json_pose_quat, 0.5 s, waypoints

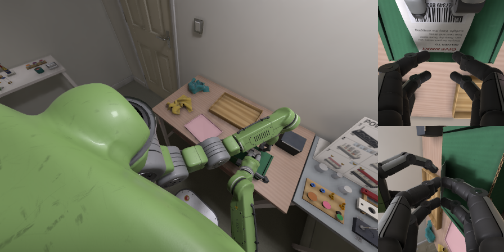R 487 -42 132, 88 2 -47, -47 -8 -88, 0, tips 18 -5 147, 18 6 147, -18 5 146, -18 -7 146. L 574 -35 120, 9 0 -100, -3 100 0, 33, tips 18 24 147, 18 -24 146, -18 -24 147, -18 24 146. Base. Camera 86 46 763, 42 37 -83, 66 -75 0
{"right": {"position": [0.487, -0.042, 0.132], "rotation": [0.355, -0.633, 0.578, -0.373], "gripper": 0.000, "thumb": [0.018, -0.005, 0.147], "index": [0.018, 0.006, 0.147], "middle": [-0.018, 0.005, 0.146], "ring": [-0.018, -0.007, 0.146]}, "left": {"position": [0.574, -0.035, 0.120], "rotation": [0.043, -0.017, 0.999, 0.000], "gripper": 0.033, "thumb": [0.018, 0.024, 0.147], "index": [0.018, -0.024, 0.146], "middle": [-0.018, -0.024, 0.147], "ring": [-0.018, 0.024, 0.146]}, "base": [0.000, 0.000, 0.000]}

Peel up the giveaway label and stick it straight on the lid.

{"right": {"position": [0.479, -0.035, 0.112], "rotation": [0.353, -0.632, 0.580, -0.374], "thumb": [0.018, 0.007, 0.141], "index": [0.018, -0.011, 0.138], "middle": [-0.018, -0.008, 0.139], "ring": [-0.018, 0.008, 0.139]}, "left": {"position": [0.571, -0.034, 0.103], "rotation": [0.043, -0.016, 0.999, 0.000], "index": [0.018, -0.025, 0.146]}}
